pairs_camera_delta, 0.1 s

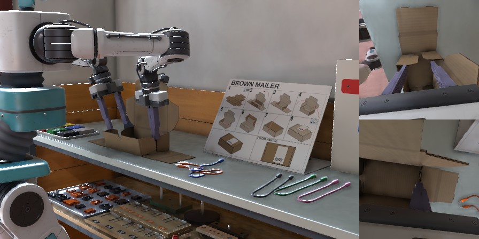R -86 59 1660, 9 96 25, 70 12 -71, 0. L -242 16 1787, 30 95 6, 64 -24 73, 71. Base. Camera 393, 0 -99 -16

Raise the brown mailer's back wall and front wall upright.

R: position x=+3 y=+4 z=+2 rotation rx=-0.2 ry=+0.0 rz=+0.1 | L: position x=+2 y=+16 z=+10 rotation rx=+1.0 ry=+1.3 rz=+1.2 grip=+1 | base forward=+0 left=+0 turn_left=+0.0
